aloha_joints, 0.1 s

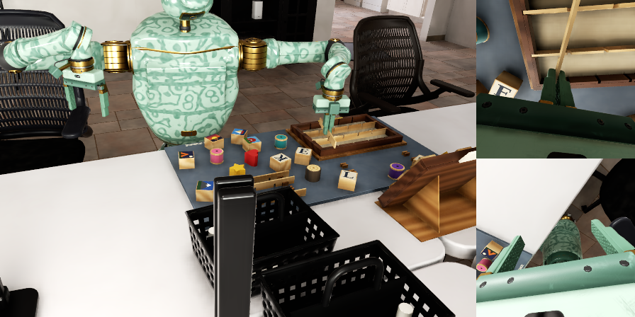R joints 123 74 -76 133 -119 135 -137, 397 -303 195, 1 0 -100, -51 -86 0, 110. L joints 108 98 -86 123 128 -112 58, 396 460 85, 1 0 -100, 7 100 0, 3. Torso joints 143. Base. Camera 1599 -49 681, -86 15 -49, 15 99 3
[1.888, 1.715, -1.502, 2.152, 2.239, -1.963, 1.009, 0.03, 2.140, 1.289, -1.332, 2.324, -2.085, 2.361, -2.390, 1.00, 0.143, 0.000, 0.000, 0.000]

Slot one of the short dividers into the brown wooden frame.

[1.910, 1.891, -1.539, 2.156, 2.218, -1.954, 1.013, 0.00, 2.141, 1.288, -1.333, 2.324, -2.087, 2.362, -2.390, 1.00, 0.143, 0.000, 0.000, 0.000]
